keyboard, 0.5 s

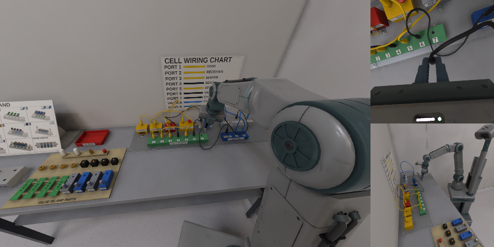R 111 400 509, -10 95 30, 98 14 -11, 13. Base. Head 14 37. Camera 580, 0 61 80, 100 0 0

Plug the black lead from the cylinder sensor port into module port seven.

> a3 f47 w40 i15 q8 l6 x12
